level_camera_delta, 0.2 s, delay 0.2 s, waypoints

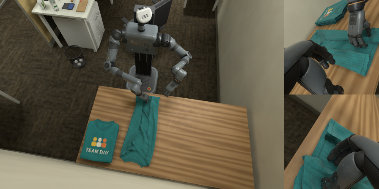R 12 1536 653, -13 99 5, 94 14 -30, 39, tips 17 19 124, 26 74 125, 6 75 124, -15 75 121. L 232 1387 661, -6 100 -5, 71 7 70, 52, tips 17 -13 124, 27 -80 125, 6 -81 124, -16 -81 121. Base. Camera 1557, 0 91 41, 100 0 0

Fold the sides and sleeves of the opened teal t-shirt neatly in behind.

R500500500500500501498t500502500i500501500m500498500r500498500 L500500500500499500501t500500500i500500500m500500500r500500500 B500500500
